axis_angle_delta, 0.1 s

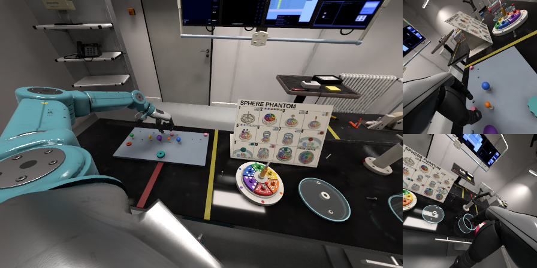R 341 -356 427, 0 0 -100, 100 0 0, 96, tips 15 -12 123, 21 106 124, 4 106 125. L 408 559 92, 0 0 -100, -88 47 0, 17, tips 15 -24 124, 15 -69 125, 6 -44 74. Base. Head 39 42. Camera 92 53 571, 58 47 -67, 63 -77 0

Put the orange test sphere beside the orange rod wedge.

left position: -0.1 -0.1 -0.3; gripper: 1.8; thumb: 0.0 -0.1 0.0; index: 0.0 0.0 0.0; middle: 0.0 0.0 0.0
base: 0.0 0.0 0.0
